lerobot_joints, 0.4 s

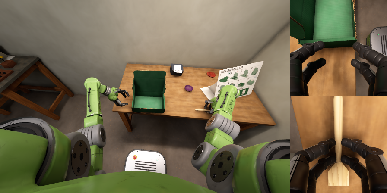R joints 34 18 50 19 33 -105 -3, 515 -490 14, 0 0 -100, 100 4 0, 7, tips 18 -12 146, 18 12 146, -18 11 146, -18 -12 146. L joints 21 -27 96 26 82 -123 24, 487 190 124, 13 -61 -78, -99 -1 -16, 50, tips 18 33 147, 18 -33 147, -18 -33 147, -18 33 147. Torso joints 722. Base. Camera 104 6 757, 56 5 -83, 9 -100 0
{"right_j1.pos": 34.1, "right_j2.pos": 17.6, "right_j3.pos": 50.4, "right_j4.pos": 19.1, "right_j5.pos": 33.4, "right_j6.pos": -105.4, "right_j7.pos": -2.9, "right_grip.pos": 6, "right_thumb_x.pos": 18.2, "right_thumb_y.pos": -11.5, "right_thumb_z.pos": 146.2, "right_index_x.pos": 18.4, "right_index_y.pos": 11.8, "right_index_z.pos": 146.0, "right_middle_x.pos": -18.4, "right_middle_y.pos": 11.1, "right_middle_z.pos": 145.9, "right_ring_x.pos": -18.4, "right_ring_y.pos": -12.3, "right_ring_z.pos": 145.8, "left_j1.pos": 21.3, "left_j2.pos": -27.5, "left_j3.pos": 96.4, "left_j4.pos": 25.9, "left_j5.pos": 81.5, "left_j6.pos": -123.4, "left_j7.pos": 24.0, "left_grip.pos": 40, "left_thumb_x.pos": 18.3, "left_thumb_y.pos": 32.7, "left_thumb_z.pos": 146.9, "left_index_x.pos": 18.4, "left_index_y.pos": -33.4, "left_index_z.pos": 146.7, "left_middle_x.pos": -18.4, "left_middle_y.pos": -32.9, "left_middle_z.pos": 146.6, "left_ring_x.pos": -18.4, "left_ring_y.pos": 33.0, "left_ring_z.pos": 146.6, "t1.pos": 721.9, "forward.pos": 0.0, "left.pos": 0.0, "turn_left.pos": 0.0}

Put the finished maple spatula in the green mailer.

{"right_j1.pos": 34.1, "right_j2.pos": 15.5, "right_j3.pos": 57.2, "right_j4.pos": 19.0, "right_j5.pos": 36.6, "right_j6.pos": -111.8, "right_j7.pos": 0.4, "right_grip.pos": 0, "right_thumb_x.pos": 18.2, "right_thumb_y.pos": 4.9, "right_thumb_z.pos": 138.5, "right_index_x.pos": 18.4, "right_index_y.pos": -10.6, "right_index_z.pos": 135.1, "right_middle_x.pos": -18.4, "right_middle_y.pos": -11.3, "right_middle_z.pos": 135.1, "right_ring_x.pos": -18.4, "right_ring_y.pos": 8.7, "right_ring_z.pos": 135.8, "left_j1.pos": 21.4, "left_j2.pos": -27.3, "left_j3.pos": 95.2, "left_j4.pos": 26.2, "left_j5.pos": 80.9, "left_j6.pos": -122.5, "left_j7.pos": 22.9, "left_grip.pos": 39, "left_thumb_x.pos": 18.6, "left_thumb_y.pos": 33.1, "left_thumb_z.pos": 146.3, "left_index_x.pos": 18.4, "left_index_y.pos": -34.0, "left_index_z.pos": 146.7, "left_middle_x.pos": -18.4, "left_middle_y.pos": -32.2, "left_middle_z.pos": 147.3, "left_ring_x.pos": -18.4, "left_ring_y.pos": 32.9, "left_ring_z.pos": 147.3, "t1.pos": 729.8, "forward.pos": -0.1, "left.pos": 0.0, "turn_left.pos": 0.0}
